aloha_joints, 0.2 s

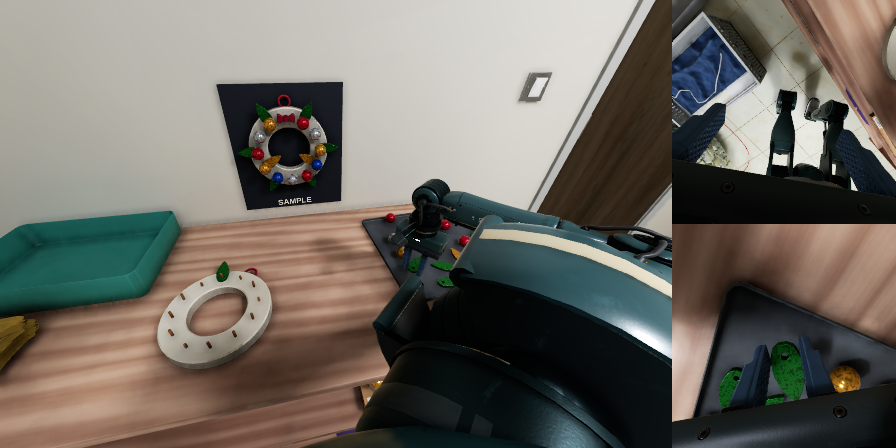R joints 115 121 -118 115 -104 90 -94, 222 -541 53, 0 0 -100, 100 1 0, 29. L joints 140 49 -108 110 -54 98 -121, 362 206 346, 0 0 -100, 0 -100 0, 110. Torso joints 341. Base. Head -50 35. Camera 86 -67 506, 53 -63 -57, -77 -64 0
[2.437, 0.855, -1.889, 1.926, -0.934, 1.719, -2.113, 1.00, 2.004, 2.110, -2.054, 2.002, -1.816, 1.566, -1.635, 0.26, 0.341, 0.000, 0.000, 0.000, -0.874, 0.612]

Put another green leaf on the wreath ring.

[2.436, 0.855, -1.890, 1.926, -0.935, 1.718, -2.114, 1.00, 2.029, 2.046, -2.006, 2.047, -1.766, 1.643, -1.533, 0.23, 0.342, 0.000, 0.000, 0.000, -0.874, 0.612]
